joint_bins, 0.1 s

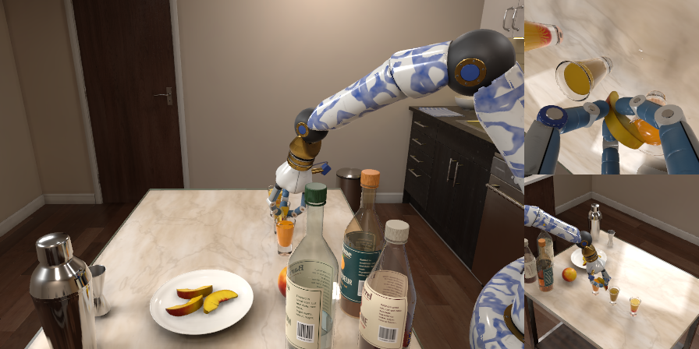R joints 57 30 -28 95 8 37 -131, 145 -563 1046, -8 -38 -92, 68 66 -33, 11, tips 0 -12 144, 13 6 145, -13 6 145. Torso joints 575. Camera 800 27 1444, -66 -67 -33, -71 70 -1

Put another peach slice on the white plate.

128 128 128 128 128 128 128 0 128 128 128 128 128 128 128 128 128 128
